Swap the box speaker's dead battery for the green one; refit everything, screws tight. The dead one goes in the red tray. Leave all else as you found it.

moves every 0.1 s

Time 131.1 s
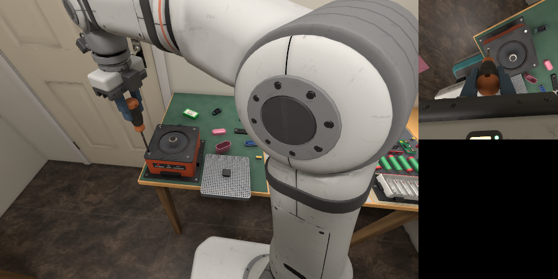C548 R452581343500600500549500587031e518520279 E508548

R500506500501479500500
R500503500500456500500
R500503501499445500500
R500503501500442500500
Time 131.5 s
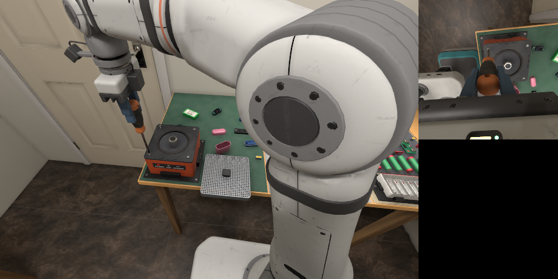C548 R452581343500600500502500600031e518520279 E508548

R500503501500441500500
R500503501500441500500
R499503501500441500500
R499503501500441500500
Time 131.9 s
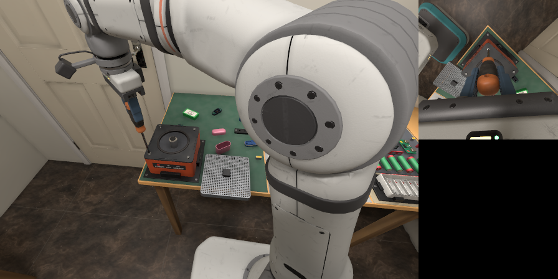C548 R452581343500600500428500569031e518520279 E508548

R499503501501441500500
R499503501500441500500
R499503501501441500500
R499503501500441500500
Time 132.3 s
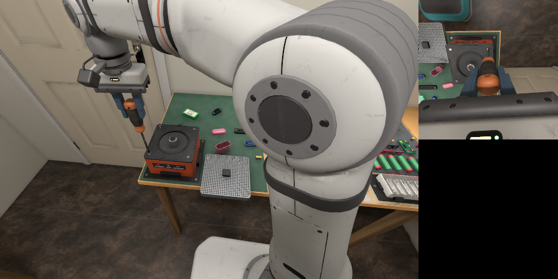C548 R452581343500600500400500494031e518520279 E508548

R499503501500441501500
R499503501500441501500
R499503500501441501500
R499503500501441501500
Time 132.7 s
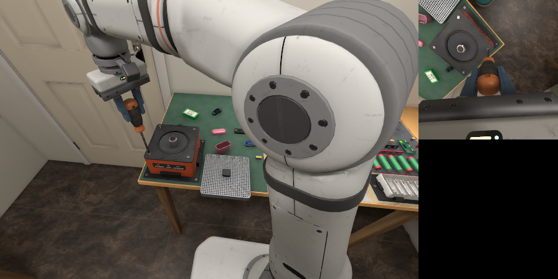C548 R452581343500600500437500422031e518520279 E508548

R499503500500441501500
R499503500500441500500
R499503500500441501500
R499503500500441501500
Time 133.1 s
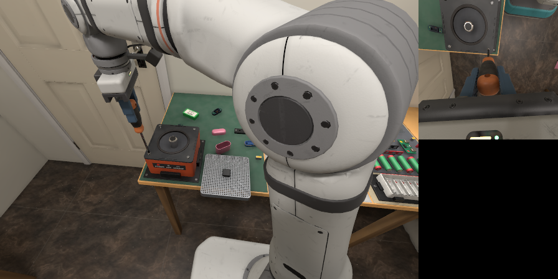C548 R452581343500600500515500401031e518520279 E508548

R499503500500441500500
R499503500500441500500
R499503500500441500500
R500503500500441501500
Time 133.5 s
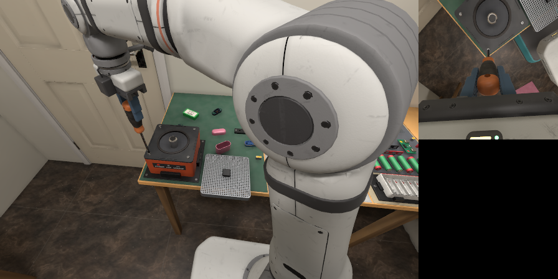C548 R452581343500600500577500436031e518520279 E508548

R500503499500441500500
R500502499500442500500
R500502500500442500500
R500502500499445500500
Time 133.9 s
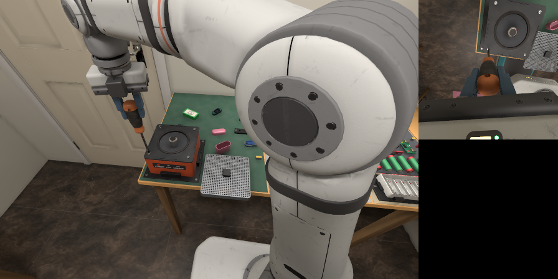C548 R452581343500600501597500523031e518520278 E508548

R500502500499464500500
R500502500500485500500
hold
hold
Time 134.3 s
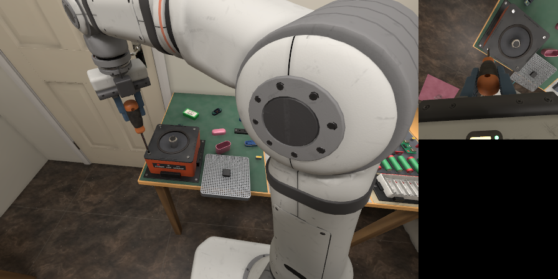C548 R452581343500600500585500552031e519520278 E508548

R500498500
R500493500
R500490500
R500492500500503500500
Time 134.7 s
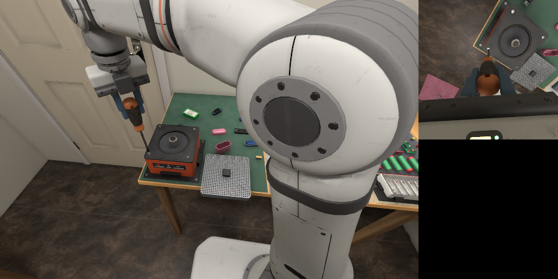C548 R452579343500600500585500552031e519520278 E508548

R500495500500523500500
R500497500499545500500
R502498500499557500500
R504499500500560500500
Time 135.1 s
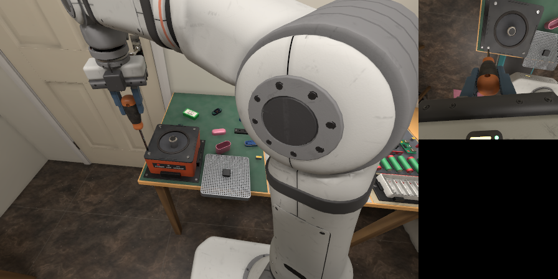C548 R452578343500600500600500502031e519520278 E508548

R507499499500560500500
R510499498500559500500
R512500499500559500500
R513500499500560499500
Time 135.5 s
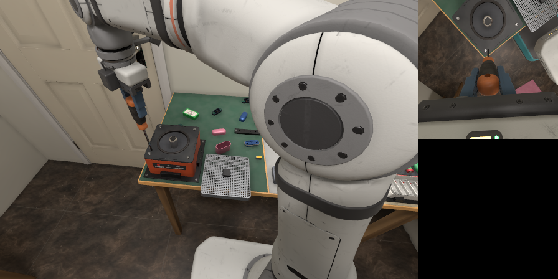C548 R455578343500600500575500434031e521519276 E508548

R514499499500560500500
R516500498499560500500
R518499498499560500500
R518500498500559500500
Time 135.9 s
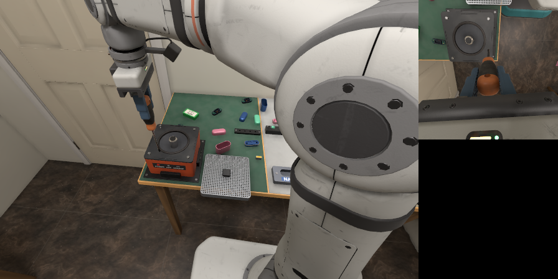C548 R462578342500600500488500401031e525518274 E508548

R518500498500559500500
R519499497500560500500
R519499498500560500500
R519500498500560499500
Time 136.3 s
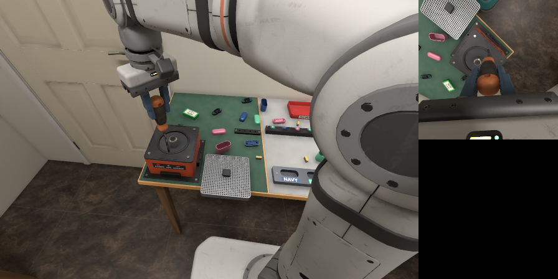C548 R470578341500600500417500444031e530517270 E508548

R519500498499560500500
R518499497499559500500
R517499497500559500500
R515499498500560500500
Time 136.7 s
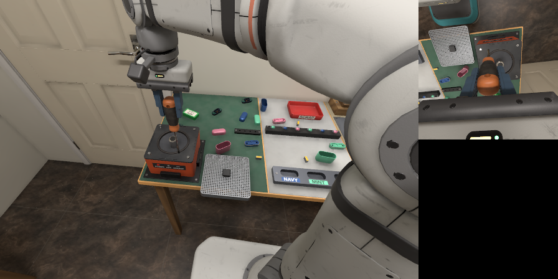C548 R477578340500600500401500515031e534516266 E508548

R514500498500560500500
R513500498500560500500
R510499498500560500500
R508500498500559500500
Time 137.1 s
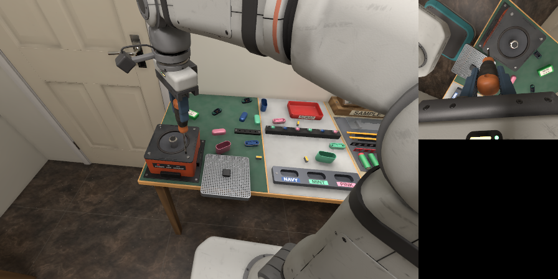C548 R483578339499600500456500590031e536516263 E508548

R506502499500559500500
R504503499500560500500
R501503500500560500500
R500504500500556500500
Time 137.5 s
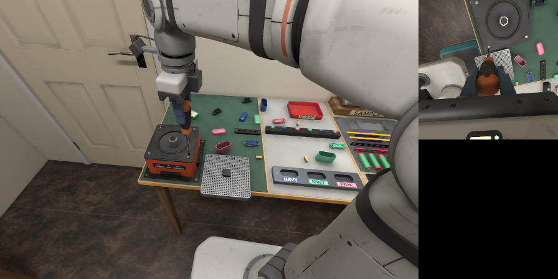C548 R484579338500600500539500592031e537516262 E508548

R500503500500536500500
R500501499500514500500
R500499500
R500499500
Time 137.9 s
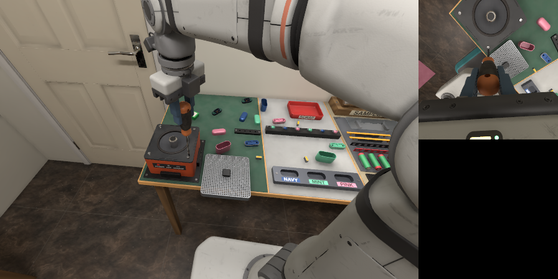C548 R484580338500600500566500575031e537516262 E508548

hold
hold
R498502501
R496505503
R496506503
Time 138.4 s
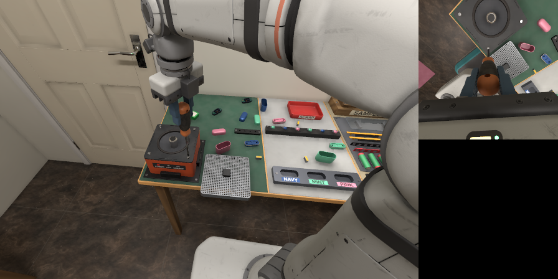C548 R483581339500600500566500575031e537516263 E508548

R498505501500501500500
R500504500
R500504500500496500500
R500503500500476500500
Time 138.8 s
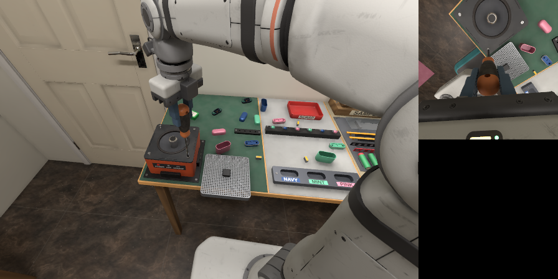C548 R483582339500600500562500578031e536516264 E508548

R500503500500454500500
R500503501500443500500
R500503501500440500500
R500503501500440500500
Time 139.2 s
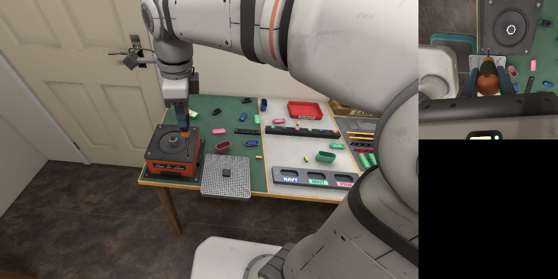C548 R483582339500600500487500599031e536516264 E508548

R500502501500440500500
R500502501500439500500
R500502501500439500500
R500502501501440500500
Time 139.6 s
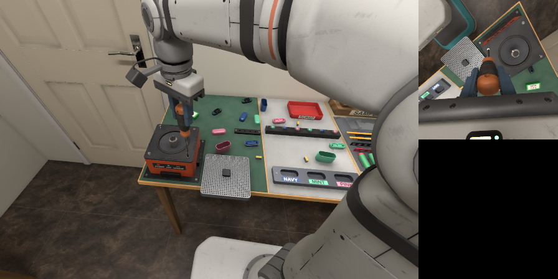C548 R483582339500600500417500555031e536516264 E508548

R499502501501440500500
R499502501500440500500
R499502501500439500500
R499502501500439501500
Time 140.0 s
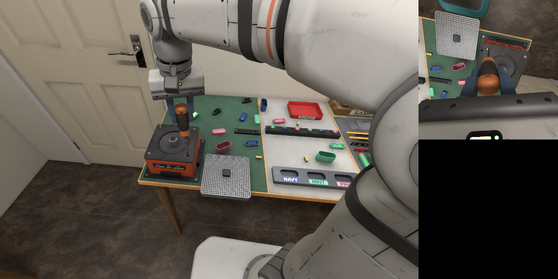C548 R483582340501600499401501484031e536516264 E508548

R499502501500440501500
R499502500500440501500
R499502500501439501500
R499502500501439501500
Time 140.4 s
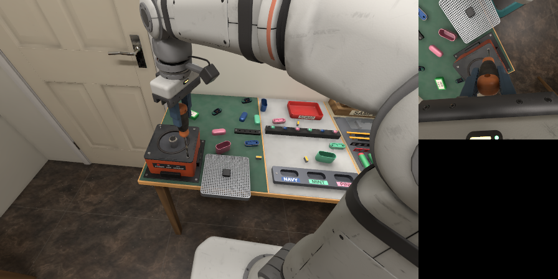C548 R483582340501600500457500410031e536516264 E508548

R499502500500440501500
R499502500500440501500
R499502500500440501500
R499502500500439501500
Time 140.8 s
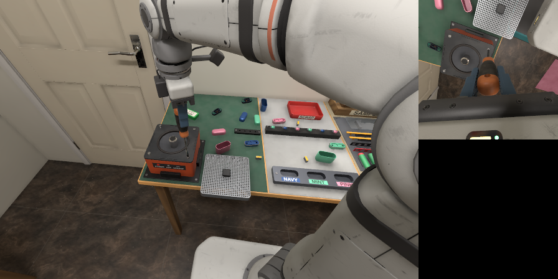C548 R483582339501600500530500405031e536516264 E508548

R499502500500443501500
R499502500500463501500
hold
hold
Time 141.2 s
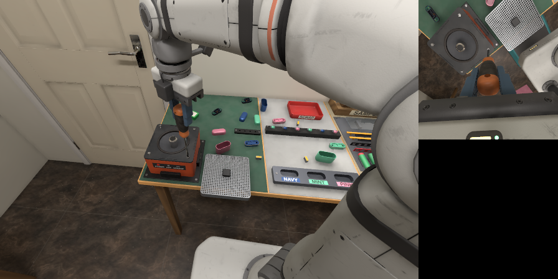C548 R483582339501600500575500433031e536516264 E508548

hold
R500498500
R499494500500503501500
R499494500500523501500
R500497500500546500500
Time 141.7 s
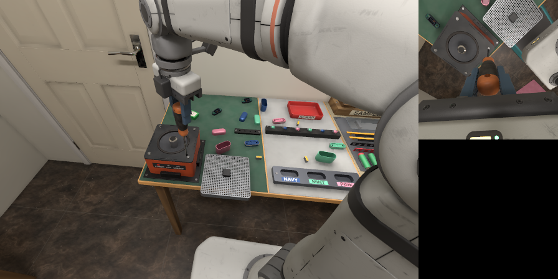C548 R483581339500600500566500425031e536516264 E508548

R500500500500558500500
R500500500500559500500
R500499500499559500500
R501499501499560500500
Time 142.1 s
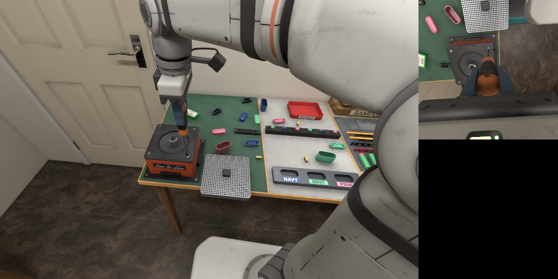C548 R483581339500600500489500401031e536516264 E508548

R501500501500560500500
R500500500500560500500
R500500500500559500500
R500500500500560500500
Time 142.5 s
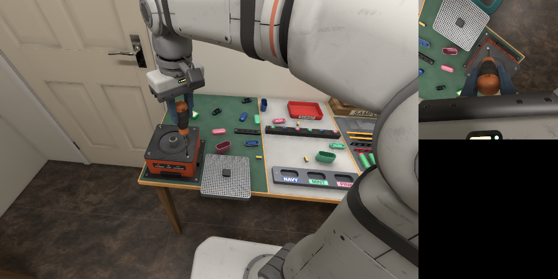C548 R483581340500600500417500444031e536516264 E508548

R501500500500560500500
R501499500500560500500
R501499500500560500500
R500500500500560500500
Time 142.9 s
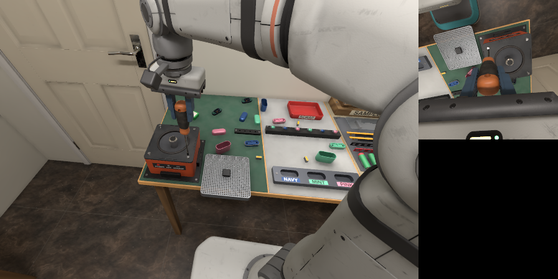C548 R483581340500600500403500526031e536516264 E508548

R500500499500560500500
R500500499500559500500
R500499499500559500500
R500499500500560500500
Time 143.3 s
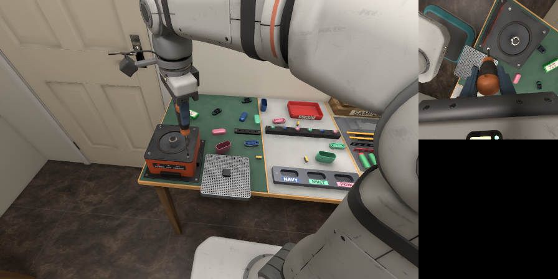C548 R483581339500600500456500590031e536516264 E508548

R500499500500560500500
R500500500500560500500
R500500499500560500500
R500501499500556500500
